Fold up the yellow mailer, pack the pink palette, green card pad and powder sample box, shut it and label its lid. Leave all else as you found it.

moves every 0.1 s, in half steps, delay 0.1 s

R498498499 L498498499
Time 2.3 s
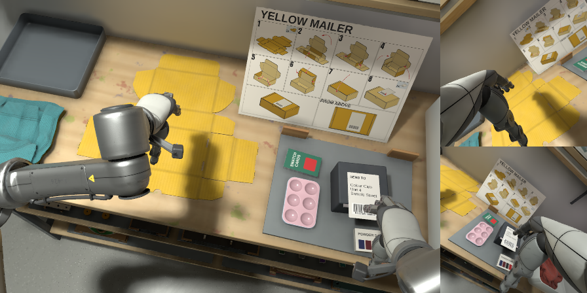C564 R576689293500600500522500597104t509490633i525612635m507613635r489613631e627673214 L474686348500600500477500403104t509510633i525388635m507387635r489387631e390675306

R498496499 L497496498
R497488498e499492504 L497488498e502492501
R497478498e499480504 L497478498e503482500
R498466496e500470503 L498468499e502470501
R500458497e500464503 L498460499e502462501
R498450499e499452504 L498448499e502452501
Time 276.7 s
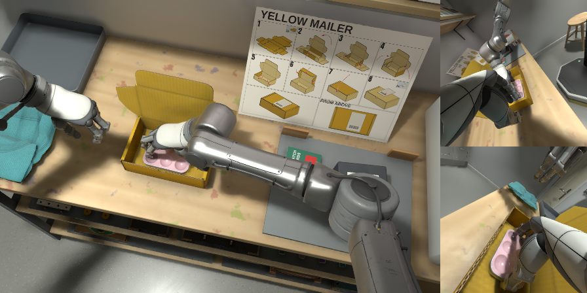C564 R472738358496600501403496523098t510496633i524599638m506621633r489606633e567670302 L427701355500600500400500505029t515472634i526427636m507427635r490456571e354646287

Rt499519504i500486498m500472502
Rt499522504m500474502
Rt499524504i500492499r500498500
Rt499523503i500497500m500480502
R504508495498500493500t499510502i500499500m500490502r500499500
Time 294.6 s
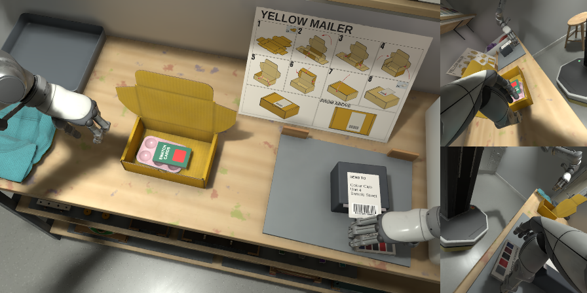C564 R597730300500600500401500510104t509489632i525614634m507614634r489615630e648635230 L427701355500600500400500505029t515472634i526427636m507427635r490456571e354647287

R500530497
R501526498
R501514498
R500504497
hold
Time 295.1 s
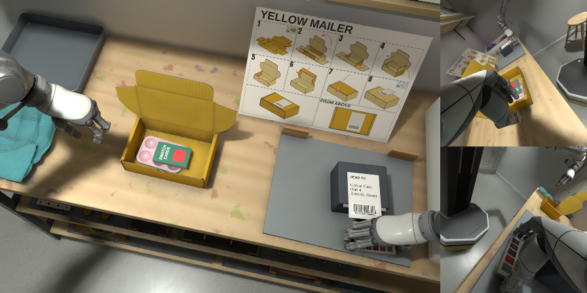C564 R597737300500600500400500510104t509489632i525614634m507614635r489615630e647640231 L427701355500600500400500505029t515472634i526427636m507427635r490456571e354647287

hold
hold
Rt500499500
Rt500503502i500496502m500496501r500497501
Rt501506502i500493502m500492501r500493501
Rt501510501i500490501m500490500r500490501
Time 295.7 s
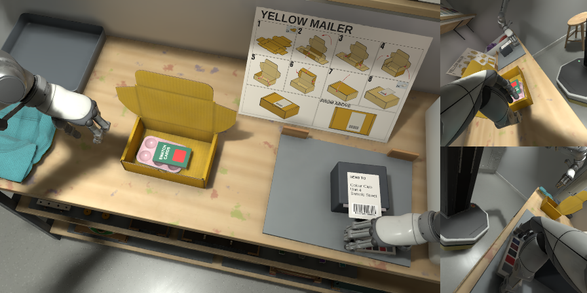C564 R597737300500600500400500510104t509488632i525614634m507613635r489614631e647640231 L427701355500600500400500505029t515472634i526427636m507427635r490456571e354647287

Rt502511501i500491500m500489500r500490500
Rt500497499i500498499m500489500r500490500
Rt497476490i500503500m500499501r499500500
Rt496487495i500498501m500499500r500499500
Rt498510503i499479500m500486499r500497500
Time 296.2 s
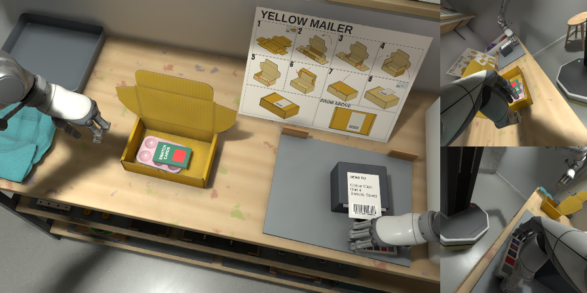C564 R597737300500600500400500510101t508486631i525605636m506601635r489601631e647640231 L427701355500600500400500505029t515472634i526427636m507427635r490456571e354647287

Rt501534507i499474499m500484499r500496500
Rt500530504r500496500
Rt500527503i499486498m500488499r500496500
Rt500526503m500487499r500496500
Rt499523502i499483498m499486498r500496500
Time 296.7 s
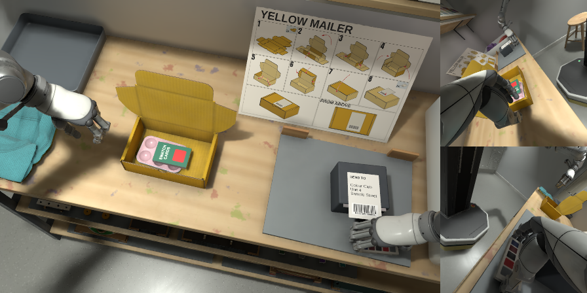C564 R597737300500600500401500510089t509489632i525594636m507594635r489596631e647640231 L427701355500600500400500505029t515472634i526427636m507427635r490456571e354647287

R500498497t499524503i499483499r500496500
Rt499524503m499486498
Rt499524503
Rt499524503i499484499
Rt499524503
Rt499524503
R500498497t499524503
R501480496t499524503
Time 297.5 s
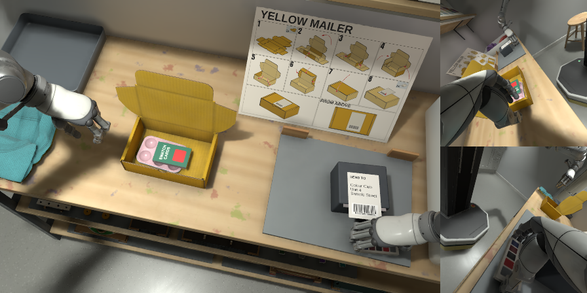C564 R597737300500600500400500510088t509489632i525593635m507594635r488595631e647640231 L427701355500600500400500505029t515472634i526427636m507427635r490456571e354647287

R500458493t499524503
R499430492t498524503
R497408488t498524503
R488404489t498524503
R479412494t498524502
